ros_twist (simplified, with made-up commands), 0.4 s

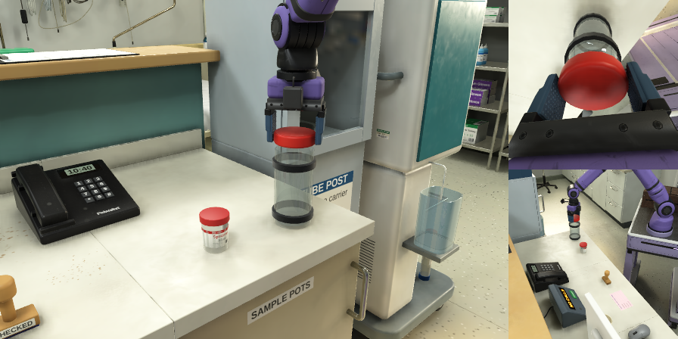R 474 -653 1076, 0 1 -100, -99 14 1, 77. Camera 476 94 1287, 9 -93 -35, -100 -10 -1

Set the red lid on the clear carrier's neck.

twist: {linear: {x: 0.000, y: -0.001, z: -0.021}, angular: {x: 0.00, y: 0.00, z: 0.00}}
gripper: {position: 0.067}
